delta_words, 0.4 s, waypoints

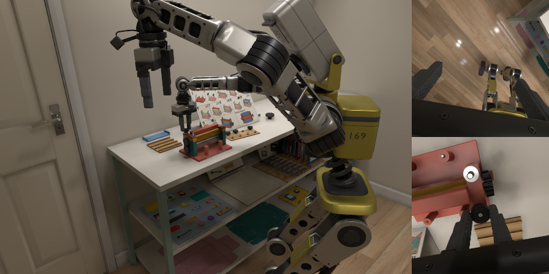R -117 483 1304, 0 100 0, -77 0 -64, 27. L -127 180 722, 0 100 0, 25 0 97, 110. Base. Camera 622, -2 38 93, 100 5 0

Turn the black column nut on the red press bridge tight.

R right 0 cw 55 close 10 L right 0
